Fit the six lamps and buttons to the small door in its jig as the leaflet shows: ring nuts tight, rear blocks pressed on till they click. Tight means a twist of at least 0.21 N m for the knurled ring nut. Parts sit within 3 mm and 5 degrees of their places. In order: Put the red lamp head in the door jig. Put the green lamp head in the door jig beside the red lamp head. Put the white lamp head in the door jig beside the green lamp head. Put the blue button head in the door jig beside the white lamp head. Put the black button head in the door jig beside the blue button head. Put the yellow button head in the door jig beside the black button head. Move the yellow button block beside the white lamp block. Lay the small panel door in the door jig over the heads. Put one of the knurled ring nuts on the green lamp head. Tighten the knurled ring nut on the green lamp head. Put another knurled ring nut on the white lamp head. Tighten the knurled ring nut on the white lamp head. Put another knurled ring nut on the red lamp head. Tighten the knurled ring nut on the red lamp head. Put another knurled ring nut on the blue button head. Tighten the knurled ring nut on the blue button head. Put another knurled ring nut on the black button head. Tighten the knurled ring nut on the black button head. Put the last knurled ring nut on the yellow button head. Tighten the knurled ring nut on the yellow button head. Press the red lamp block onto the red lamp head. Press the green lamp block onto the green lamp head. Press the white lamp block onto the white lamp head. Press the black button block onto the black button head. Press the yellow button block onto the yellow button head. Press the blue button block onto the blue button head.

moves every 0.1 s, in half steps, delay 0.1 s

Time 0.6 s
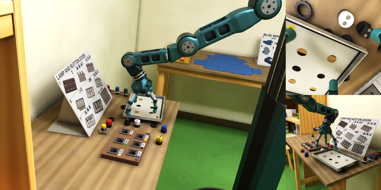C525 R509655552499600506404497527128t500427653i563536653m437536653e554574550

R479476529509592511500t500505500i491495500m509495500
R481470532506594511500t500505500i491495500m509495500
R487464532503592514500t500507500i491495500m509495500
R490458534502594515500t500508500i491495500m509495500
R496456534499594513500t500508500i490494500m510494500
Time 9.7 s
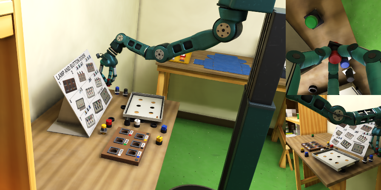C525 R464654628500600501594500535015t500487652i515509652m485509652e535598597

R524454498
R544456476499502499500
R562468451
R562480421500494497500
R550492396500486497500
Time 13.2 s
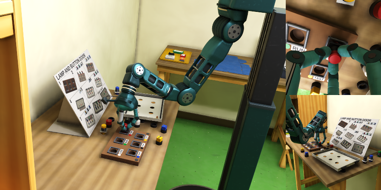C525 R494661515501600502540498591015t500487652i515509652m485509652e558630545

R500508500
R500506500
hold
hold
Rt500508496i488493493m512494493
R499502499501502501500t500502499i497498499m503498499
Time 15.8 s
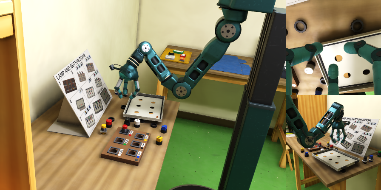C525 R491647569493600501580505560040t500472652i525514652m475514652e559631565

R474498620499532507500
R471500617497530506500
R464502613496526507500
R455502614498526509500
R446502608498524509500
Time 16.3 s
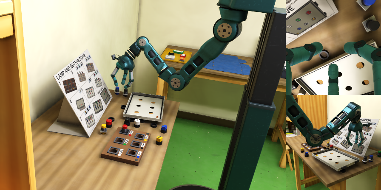C525 R484647601488599499593512534041t500471652i525514652m475514652e556626579

R436504602498522509500
R421508585499518510500
R411512565500514511500
R409516536502510510500
R417520510500506508500
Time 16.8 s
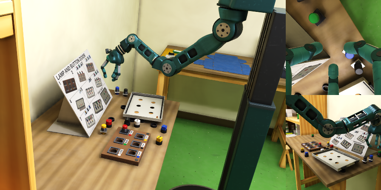C525 R465648627480598499597519515041t500471652i525514652m475514652e545612592

R436522496502504507500
R459522492
R478516491
hold
hold
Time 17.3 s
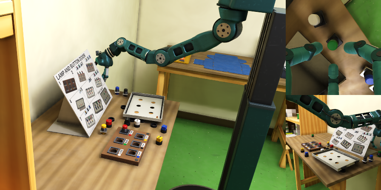C525 R451654628477597500597523511041t500471652i525514652m475514652e536602594

hold
hold
hold
hold
R499498499
hold
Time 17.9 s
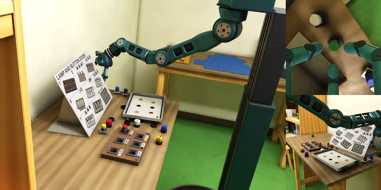C525 R450654628476597501597523512041t500471652i525514652m475514652e536603594

hold
hold
R493514499499500501500
R489526500
R492534500
R496536499
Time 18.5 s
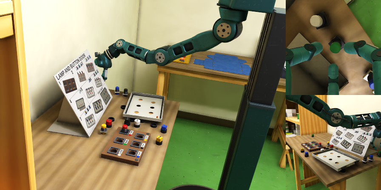C525 R449657628476597500596524511041t500471652i525514652m475514652e535601594

R499532499
R500526500
R500516500
hold
hold
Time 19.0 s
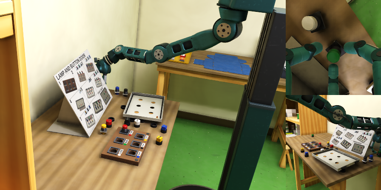C525 R448664628476597500596524511041t500471652i525514652m475514652e534598595

hold
hold
hold
R503500500
hold
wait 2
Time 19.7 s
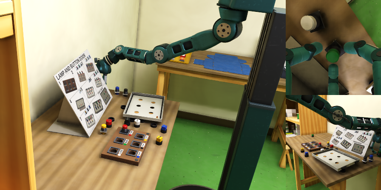C525 R449664628476597500596524511041t500471652i525514652m475514652e534599595

Rt500505500i496498500m504498500
R500500500499500501500t500510500i491495500m509495500
Rt500511500i490495500m509495500
Rt500511500i490494500m510494500
Rt500501499i498499499m502499499
R500498500t500506497i492495496m508495496
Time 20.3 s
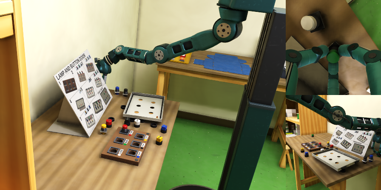C525 R449664628475597499596525511019t500483653i516509653m484509653e534599595

Rt500511494i485492491m515492491
R500496500t500514494i482490490m518490490
R500492500i483490490
R500486500
R500476500
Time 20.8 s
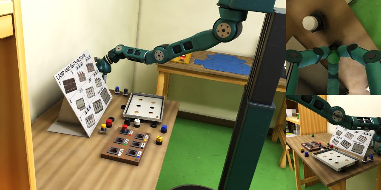C525 R449663628475597499596525511016t500484651i514508651m485508651e534599595

R500468500
R500464500
R500466500
R500478500
hold
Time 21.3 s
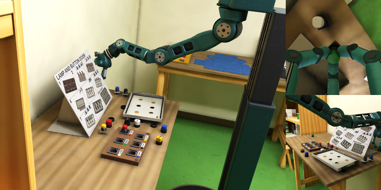C525 R448654628475597500596525511016t500484651i514508651m485508651e535601594

hold
hold
R509476505499498499500
R523454510
R551444512496494496500
R577446505493490493500
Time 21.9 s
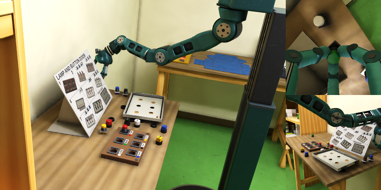C525 R451649629475597499596525512016t500484651i514508651m485508651e537602595

R582456473493482493500
R579474434495474493500
R564488407498472493500
R549496393498470493500
R539500387498468493500
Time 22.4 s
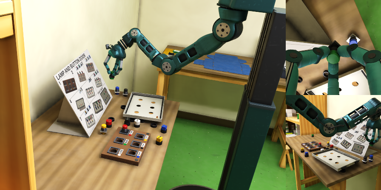C525 R471639618481598492594521528016t500484651i514508651m486508651e547614592

R532502385498466496500
R528504384500466497500
R526504383500466497500
R523504380500464500500
R519506382500464500500
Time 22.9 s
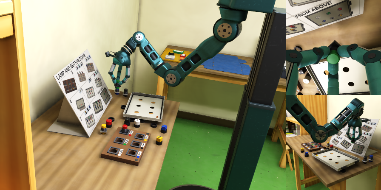C525 R480640587487598488582517555016t500484651i514508651m486508651e551623579

R518508383500464500500
R518510383500462500500
R515510383500462500500
R514510385500462500500
R512512383501462501500
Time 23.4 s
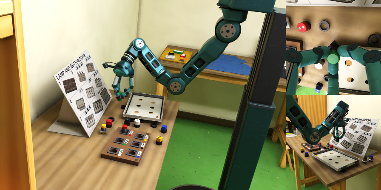C525 R485642555491599486558517580016t500484651i514508651m486508651e552627565

R511516385501464501500
R511518385500464500500
R511518385499464501500
R508520388499466501500
R508522394499468501500
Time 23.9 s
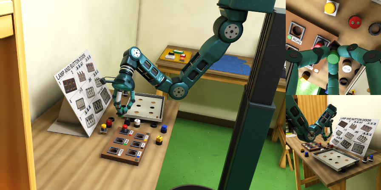C525 R488646523496599485526516595016t500484651i514508651m486508651e551627552

R507524406499474501500
R505526423499478501500
R504528449499484501500
R502526469499492501500
R501516487
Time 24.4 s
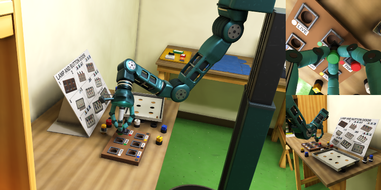C525 R490654500499599484503516599016t500484651i514508651m486508651e550625543

R501504496
hold
hold
R499504499501498501500
R497508497
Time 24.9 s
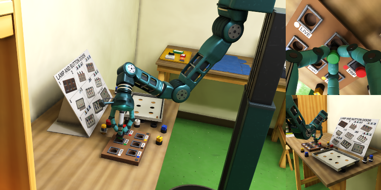C525 R490656498498599484502516599016t500484651i514508651m486508651e551626542

R497512497503500500500
R497516500
R499516501
R501516501t500511494m517492490
R500514500m517492490
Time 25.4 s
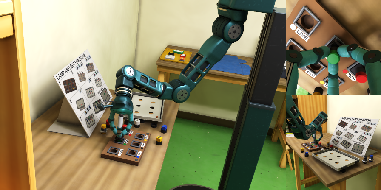C525 R490659497498599486502514599016t500484651i514508651m486508651e551626542

R500512500m517492491
R500510500m517492491
Rm517492491
R500504500t500511495m517492490
Rm517492490
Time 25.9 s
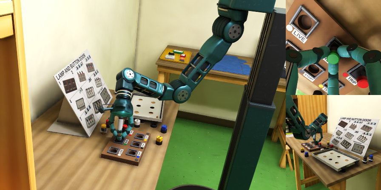C525 R490662498498599486502514599016t500484651i514508651m486508651e552626542

Rm517492490
Rm517492491
Rt500509496i487493493m513494493
Rt500503499i495497498m505498498
Rt500499500i501500500m499500500
Rt500499500
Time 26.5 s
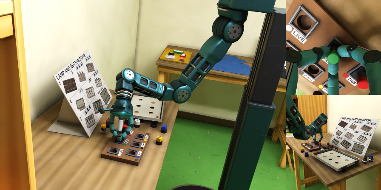C525 R490662497498599486502514599016t500484651i515508652m485508651e552626542

Rt500498500i501501500m499501500
Rt500498500i502501500m498501500
R500500500t500494500i505503500m495503500
R500494500t500491500i508505500m492505500
R500486500t500492501
R500476500t500495501m495503501
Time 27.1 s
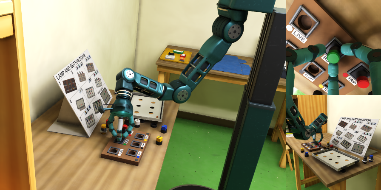C525 R490661497498599486502514599033t500475652i521512652m478513652e552626542

R501470501
R502464507500500503500t500499500
R504462520498504509500t500499500
R506470549492510517500
R513482577490514526500
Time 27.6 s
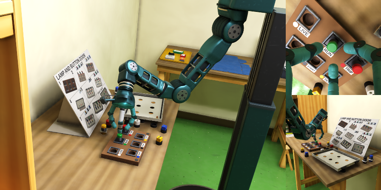C525 R490652501493598484503516599040t500472652i525514652m475514653e551626542

R515490590490518529500
R515492590488520527500
R510494577488518522500
R507496563489514517500
R506500546494510516500
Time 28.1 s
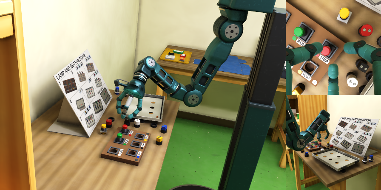C525 R493649523467591477514529595041t500471652i525514652m475514653e569635554

R506500532495508514500
R504500517498504509500
R500500506
R499500501500500500500
R499500499
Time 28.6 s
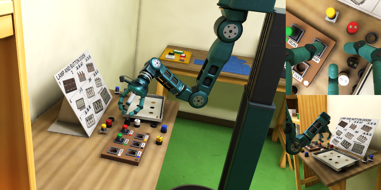C525 R493649529458587475515533593041t500471652i525514652m475514653e577638556

hold
R500488500e500490500
R500472500e500474500
R500458500e500462500
R500454500e499458501
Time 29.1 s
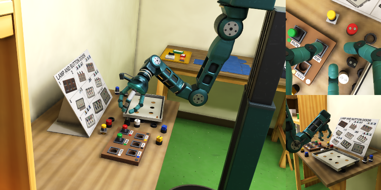C525 R493645529458587475515534593041t500471652i525514652m475514653e577635556

R500458500e500458500
R500468500e506462500
hold
hold
R500500500
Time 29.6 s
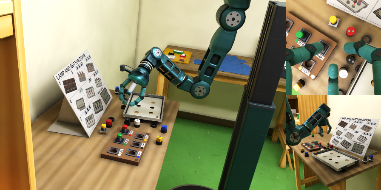C525 R493637529458587475515534593041t500471652i525514652m475514653e577625556

hold
hold
hold
B499500504
B497500512
B495500522
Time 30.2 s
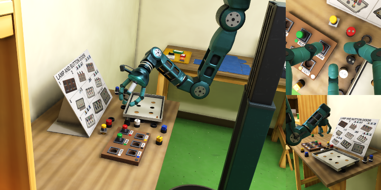C525 R493637528458587475515534593041t500471652i525514652m475514653e577625556

B492500531
R503498497 B490500540
B488499548
B486499556
B484499562
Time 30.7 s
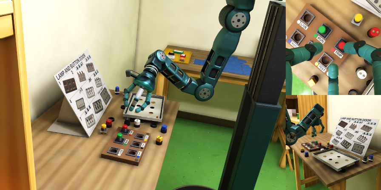C525 R502637512462587470503534594041t500471652i525514652m475514653e581625550

R501500499 B483499567
B482499572
B481499576
B481498578
B480498581
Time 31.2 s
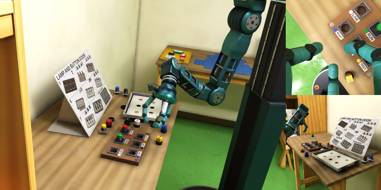C525 R525637483471587461479533592041t500471652i525514652m475514653e592625541

B480498580
B480498579
B480498577
B481498575
B482499571
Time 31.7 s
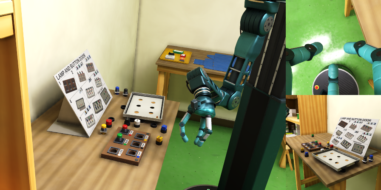C525 R561637457484587454452533581041t500471652i525514652m475514653e607625533

B483499566
B485499561
B487499555
B488499547
R497500500 B490499539
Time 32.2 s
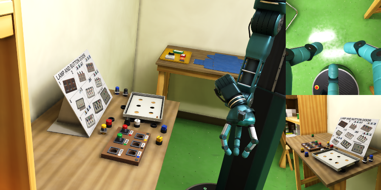C525 R594637446495587452434533567041t500471652i525514652m475514653e620625530

B493499530
R497500500 B495499522
B497499513
R497500500 B500499503
B507499494
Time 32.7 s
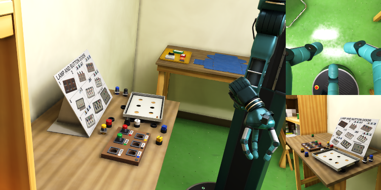C525 R609637444500587451427533560041t500471652i525514652m475514653e626625530

B516499485
B525499478
R493504496 B533499473
B541498465
B548498457
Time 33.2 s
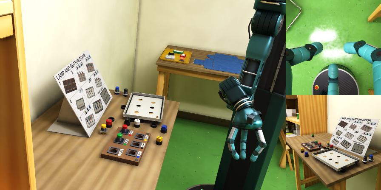C525 R593636440497587451431533565041t500471652i525514652m475514653e616625525

B555498451
B560497445
B564496439
R494502500 B567496437
B568496436
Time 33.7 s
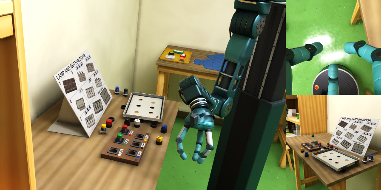C525 R546637434487587453446533577041t500471652i525514652m475514653e587625513

B569496434
B568496436
B567496437
B563496439
B558496444
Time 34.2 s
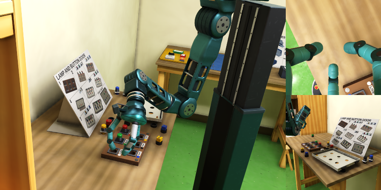C525 R489637441476587458467533588041t500471652i525514652m475514653e547625506

B554497450
B547498457
B540498464
R506498500 B532499471
B524499480
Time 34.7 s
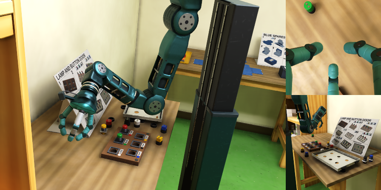C525 R447637455469588463484534593041t500471652i525514652m475514653e518625509

B514499488
R504498498
hold
hold
R503498500
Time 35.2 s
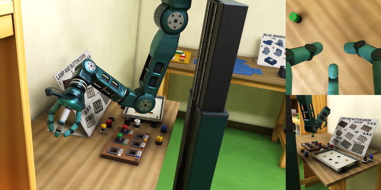C525 R439637459467587464487534593041t500471652i525514652m475514653e511625509

hold
hold
hold
hold
hold
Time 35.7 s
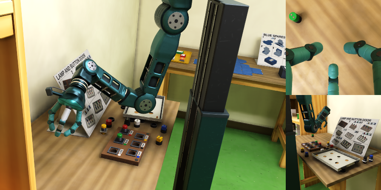C525 R439637459467587464488534593041t500471652i525514652m475514653e511625510

R509496522501504499500 B500500500
R518494552503510500500
R527490580501516499500
R535486598498520496500
R538486609495524493500
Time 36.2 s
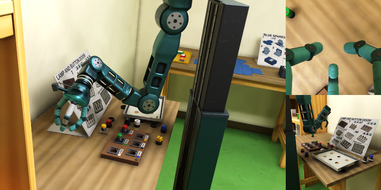C525 R442635469465588467495533594041t500471652i525514652m475514653e516626512

R539488612493528493500
R536488612491530492500
R536488612491532489500
R536490615490536488500
R534490616487538488500
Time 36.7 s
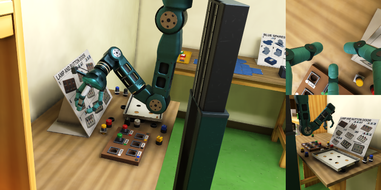C525 R453631499463588470521540589041t500471652i525514652m475514653e527627515

R533490615487540488500
R532490616487542485500
R530492618487544485500
R529492616487546485500
R527494618484546485500
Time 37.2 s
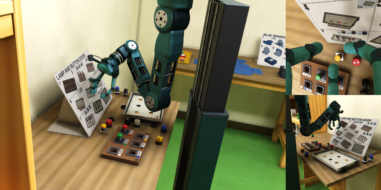C525 R462629531462588472557547568041t500471652i525514652m475514653e526627519

R525496618485544486500
R522496621488542486500
R519496621488542486500
R516500621490540488500
R513502621492536488500
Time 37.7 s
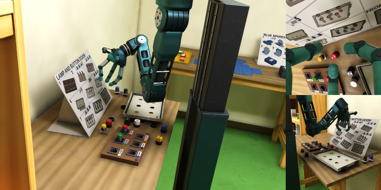C525 R468627563461589474583546532041t500471652i525514652m475514653e522625534

R506502623492532488500
R502502622494530489500
R498506623498530490500
R494508622500528489500
R485508622501526487500
